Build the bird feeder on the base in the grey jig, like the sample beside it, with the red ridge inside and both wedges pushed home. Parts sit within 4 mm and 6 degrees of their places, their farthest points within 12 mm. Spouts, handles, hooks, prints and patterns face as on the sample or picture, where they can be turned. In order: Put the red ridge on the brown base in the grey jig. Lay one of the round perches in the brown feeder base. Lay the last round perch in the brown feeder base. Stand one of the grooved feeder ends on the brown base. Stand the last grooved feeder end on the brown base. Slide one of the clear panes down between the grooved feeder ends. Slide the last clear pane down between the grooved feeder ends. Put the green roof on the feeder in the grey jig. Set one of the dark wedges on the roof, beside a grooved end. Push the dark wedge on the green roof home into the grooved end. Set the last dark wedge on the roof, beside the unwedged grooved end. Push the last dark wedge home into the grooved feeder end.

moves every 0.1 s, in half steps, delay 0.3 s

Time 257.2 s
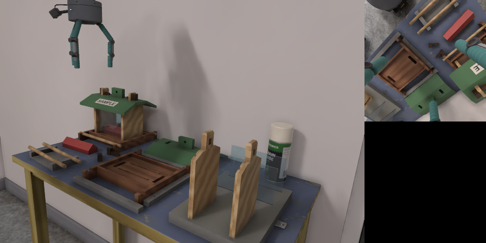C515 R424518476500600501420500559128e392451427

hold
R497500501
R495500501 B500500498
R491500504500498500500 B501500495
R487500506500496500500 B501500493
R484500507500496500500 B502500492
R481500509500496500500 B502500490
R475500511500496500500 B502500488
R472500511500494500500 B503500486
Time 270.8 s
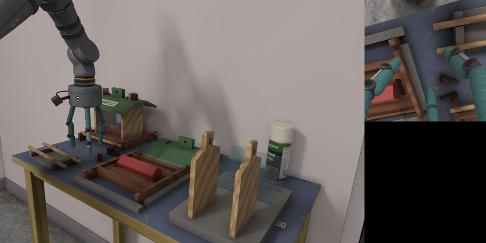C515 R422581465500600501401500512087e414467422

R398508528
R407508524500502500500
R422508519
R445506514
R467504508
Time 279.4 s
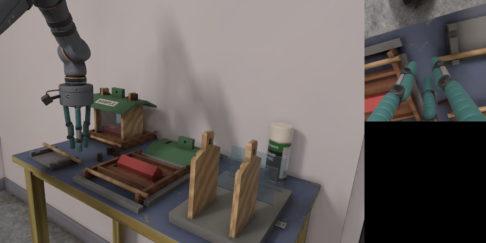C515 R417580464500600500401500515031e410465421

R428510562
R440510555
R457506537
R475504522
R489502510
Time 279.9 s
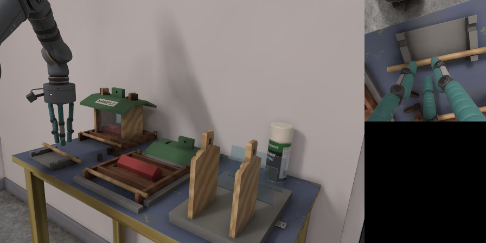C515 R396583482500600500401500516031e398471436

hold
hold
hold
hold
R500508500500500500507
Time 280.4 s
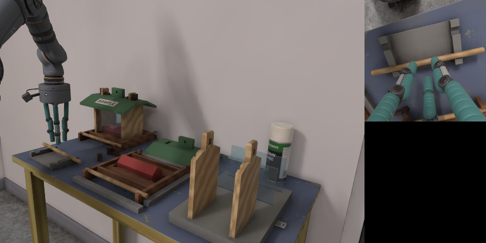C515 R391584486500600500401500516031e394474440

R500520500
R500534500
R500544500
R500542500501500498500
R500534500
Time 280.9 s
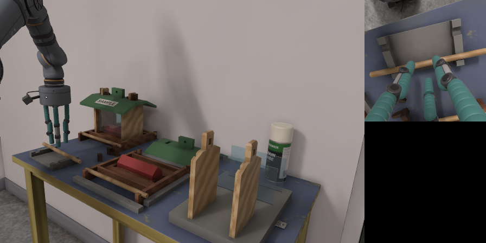C515 R391587486500600500401500516038e394475441

R498522499
R500514500
hold
hold
hold
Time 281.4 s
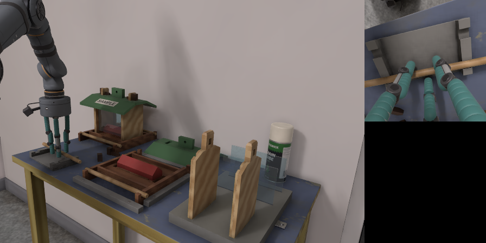C515 R391596486501600501401501516039e394481444

hold
R500500500500500500472
hold
hold
hold
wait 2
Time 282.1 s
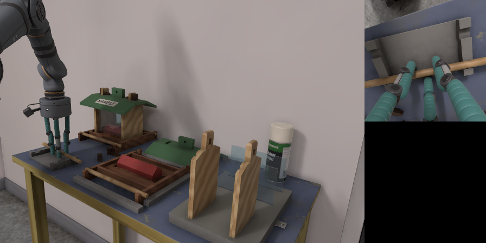C515 R391596486501600501401501516034e394481444

hold
hold
R500496500
R500490500
R503476499
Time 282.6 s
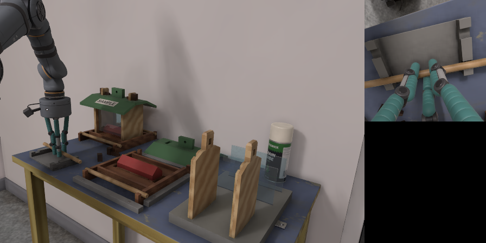C515 R391596486501600501401501516021e394481444

R510460499
R526450495500498500500
R545448491
R566456490499498502500
R586470488497498501500
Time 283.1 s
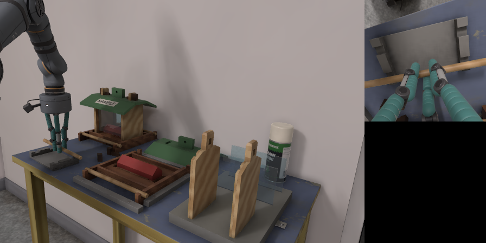C515 R392591486501600501401501516020e394478442

R598482488
R603492487
R608498487501498498500
R608500487
R607500489
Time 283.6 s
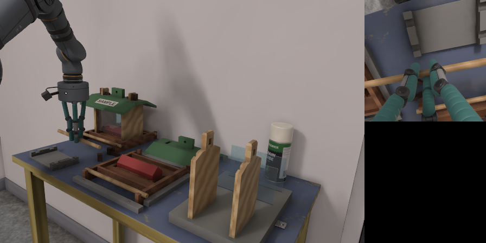C515 R411581483500600500401500514020e405472437

R607500489500500500500
R607500489
R607498489
R605500488501498498500
R605502488
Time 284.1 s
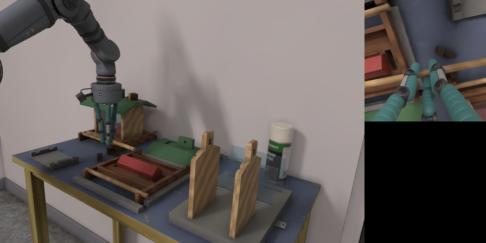C515 R440581480500600501401500513020e422475434

R603508487501498498500
R598518488501498498500
R583526489501498498500
R563530491501496498500
R541528494
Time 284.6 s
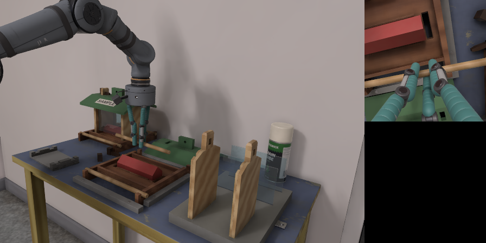C515 R469581476500600501401500512020e437484433

R518520497
R507510500
R502504501
hold
hold
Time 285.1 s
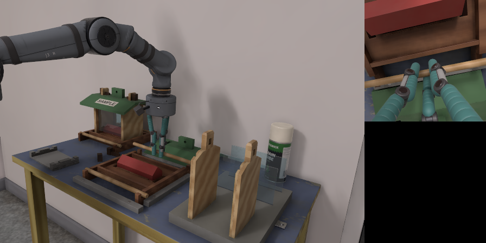C515 R484588474500600501400500510020e446496433

hold
R497504501
R499508502
R498516503498500499500
R498520503
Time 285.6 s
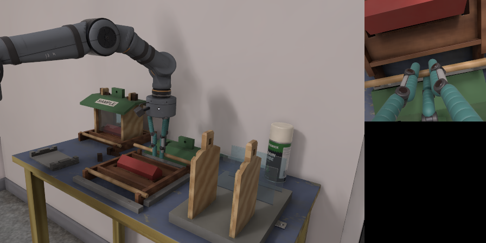C515 R485589474500600501400500510020e446496433

R498520503
R502518501
R500514500
R500508500
hold
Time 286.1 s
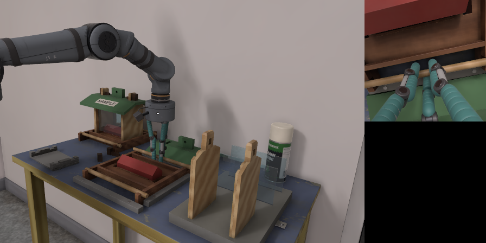C515 R484593475501600500400501510020e445499434

R500502500
hold
hold
R500502500500500500511
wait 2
R502500501
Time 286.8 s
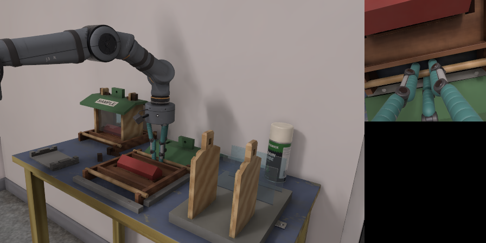C515 R484595475501600500400501510020e445500435

hold
hold
R500496500
R500488500
R500472500
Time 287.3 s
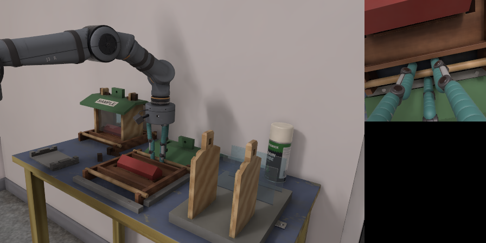C515 R484595475501600500400501510032e445500435

R501456498
R504444493500504500500
R508436486503510499500
R515436474504516498500
R525438461505524499500e506458455
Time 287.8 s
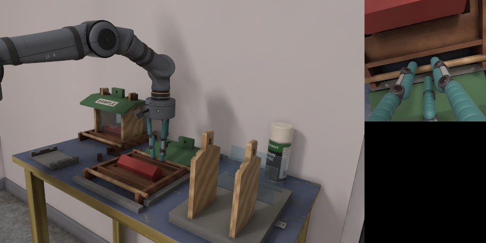C515 R484589475501600501400501510032e445496434

R533442452506532497500e508460444
R536444447508534498500
R534444446510536499500
R534446446510536499500
R534446446510536499500
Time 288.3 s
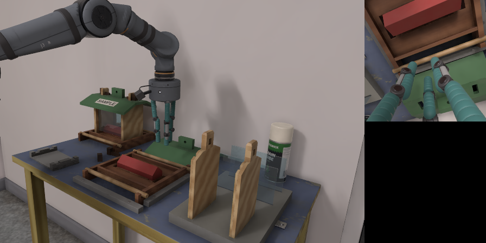C515 R490572467504600505404503528032e445484424

R537446445510536499500
R539448442510536499500
R539450437509536501500
R542454432511536502500
R546458430512536500500
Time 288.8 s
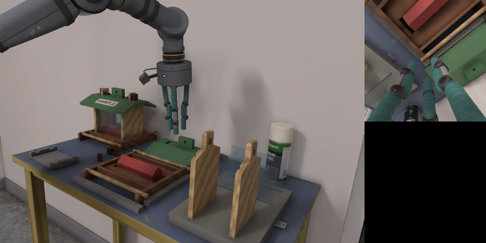C515 R499557452509599513419500559032e447473408

R548462424513536501500
R549464422513536501500
R551464418512536503500
R551470418512534503500
R549478417514534504500
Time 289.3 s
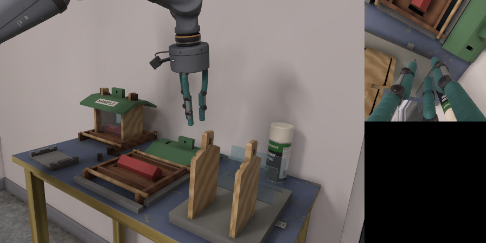C515 R511545433514597519443492582032e449467393

R548488415514534504500
R549496413514534504500
R550504411514534504500
R548508415514532504500
R543508423514528504500
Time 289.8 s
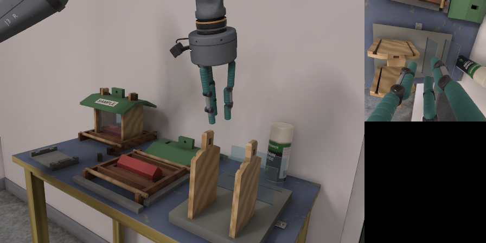C515 R525537410518595527474479594032e454469378

R533506440510522503500
R522504462506516501500
R512502484504508500500
R504500493
hold
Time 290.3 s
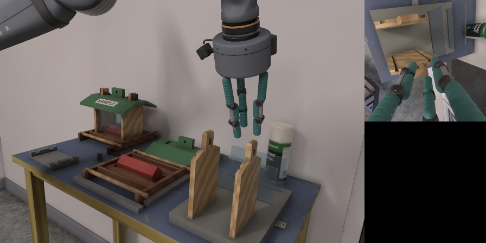C515 R536539389522592533501466594032e461479365

hold
hold
R501508503500502500511
R500520504
R500534504
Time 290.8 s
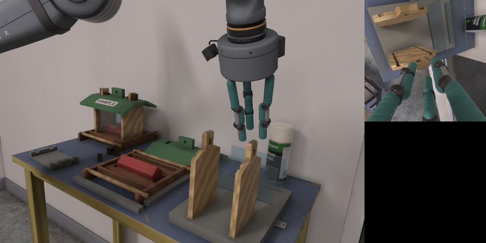C515 R538539386523591534504464593032e463481363

R500544504499500497500
R499548502
R500546500
R500544500
R500542500
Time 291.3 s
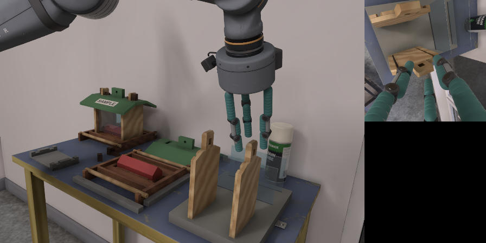C515 R538547388524591533505465593043e461478363

R500530500
R500518500
R498508499
hold
R500500500
